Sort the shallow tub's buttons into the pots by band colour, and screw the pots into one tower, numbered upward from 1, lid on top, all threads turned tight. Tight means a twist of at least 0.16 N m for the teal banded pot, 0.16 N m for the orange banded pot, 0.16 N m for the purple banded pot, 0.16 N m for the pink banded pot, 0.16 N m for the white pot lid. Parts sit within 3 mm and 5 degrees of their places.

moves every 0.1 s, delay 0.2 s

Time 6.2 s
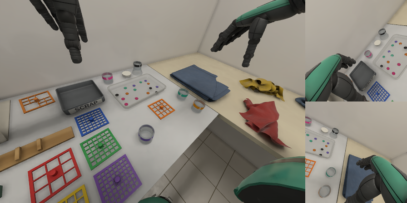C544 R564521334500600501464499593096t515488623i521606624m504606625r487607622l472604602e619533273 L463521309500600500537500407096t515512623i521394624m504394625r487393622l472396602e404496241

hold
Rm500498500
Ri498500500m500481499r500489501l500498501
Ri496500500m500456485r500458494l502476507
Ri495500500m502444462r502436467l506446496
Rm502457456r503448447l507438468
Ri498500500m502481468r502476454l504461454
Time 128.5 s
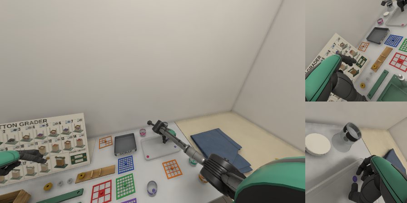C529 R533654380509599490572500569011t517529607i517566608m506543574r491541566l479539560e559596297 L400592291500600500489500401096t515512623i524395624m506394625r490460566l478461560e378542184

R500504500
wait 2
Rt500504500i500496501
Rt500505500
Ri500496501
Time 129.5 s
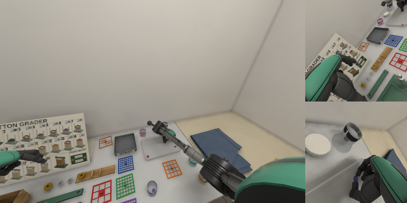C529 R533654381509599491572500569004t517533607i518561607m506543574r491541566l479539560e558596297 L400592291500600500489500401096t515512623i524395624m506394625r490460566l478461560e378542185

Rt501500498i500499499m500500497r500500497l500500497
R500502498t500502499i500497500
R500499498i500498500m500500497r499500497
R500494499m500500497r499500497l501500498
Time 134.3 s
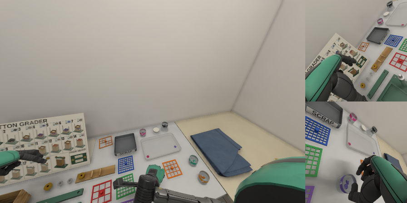C529 R505639310514599498518500598011t517528606i517566608m506543574r490540566l478540559e576605273 L400592291500600500489500401096t515512623i524395624m506394625r490460566l478461560e378542185

R529501549501487500500t497485509i498516510
R530504551501487501500t498485514i499515515
R531505552501487501500t498490512
R531505552501487501500i500504505
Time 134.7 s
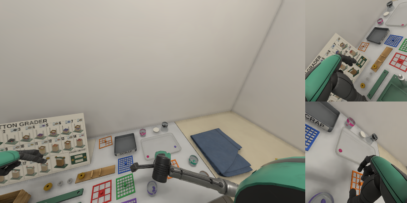C529 R515638328514599500503499600034t515513612i515582614m506544574r490540566l479539560e588596278 L400592291500600500489500401096t515512623i524395624m506394625r490460566l478461560e378542184

R531506552502486500500t500499502e524468510
R531506552502486500500t499500500
R531505552502487501500t501500500
R529505549502488501500
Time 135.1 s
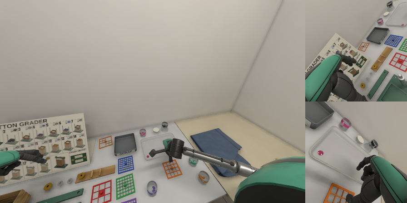C529 R528641349514599504483498599045t514506622i515588622m506544574r490540566l478539560e600584282 L400592291500600500489500401096t515512623i524395624m506394625r490460566l478461560e378542184

R525505541502490501500t501499500
R519504531501492500500t499500500
R512503520501495500500
R506501510501497500500t499500500
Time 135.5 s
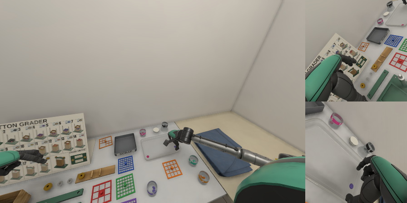C529 R539642368512599508468496595045t515505622i515588622m506544574r490540566l478539560e603576285 L400592291500600500489500401096t515512623i524395624m506394625r490460566l478461560e378542184

R502501503
hold
hold
hold
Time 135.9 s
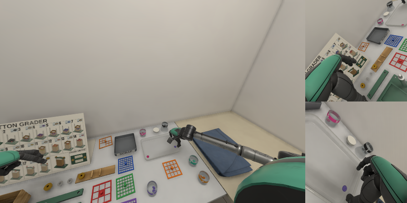C529 R542643372512599509464496593045t514506622i515588622m506544574r490540566l478539560e603575286 L400592291500600500489500401096t515512623i524395624m506394625r490460566l478461560e378542184

R500506502
R500512504
R500516504
R500515503
R500511502
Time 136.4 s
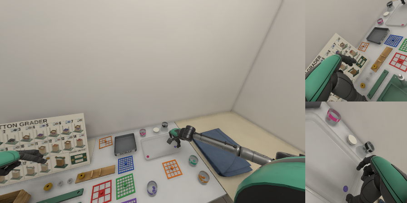C529 R542645373512599509464496593045t514506622i515588622m506544574r490540566l478539560e602577286 L400592291500600500489500401096t515512623i524395624m506394625r490460566l478461560e378542185

R499505502
R497502504
R494502507
R493502510t500501500
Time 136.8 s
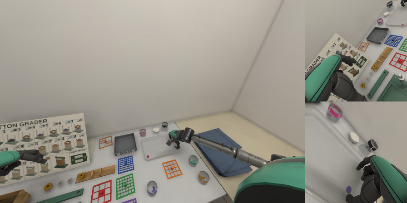C529 R542649374512599509465496593046t513505621i515588622m506544574r490540566l478539560e600579287 L400592291500600500489500401096t515512623i524395624m506394625r490460566l478461560e378542185

R492501510
R494499507
R497496504t503503498i500497496
R499492502t502507492i500491488
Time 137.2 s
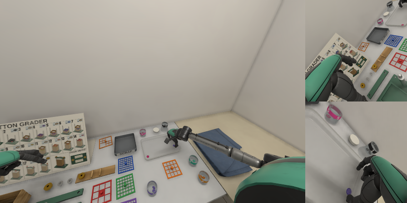C529 R539649377512599508465496593046t512505621i515588622m506544574r490540566l478539560e597581289 L400592291500600500489500401096t515512623i524395624m506394625r490460566l478461560e378542185

R500490501t503512485i501488486
R501493499t502511487i502490490
R501497497t502509492i502490496
R502499494499499500500t501508498i501494499
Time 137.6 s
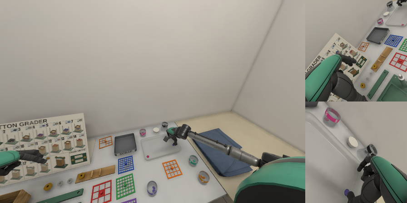C529 R538647378512599509465496593034t515513614i515579612m506544574r490540566l478539560e596581289 L400592291500600500489500401096t515512623i524395624m506394625r490460566l478461560e378542184

R504499492498498499500t501509500i500495500
R505498490498498499500i500495500
R504498489498499499500t499497499i500498499m500500499r500500499l500500499
R504498491498499500500t499494500i500498500m499500500r500499500l501500500
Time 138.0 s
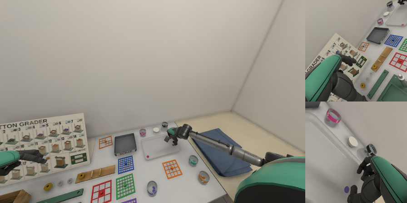C529 R539646376512599508463497593018t517524607i517570608m506544574r490540566l478539560e598579289 L400592291500600500489500401096t515512623i524395624m506394625r490460566l478461560e378542184

R502499494t500500499i500498500r500499500
R502499497t500503500m500500501r500500501
Rt501504500i500499500r500501500
Rt500501500i500499500
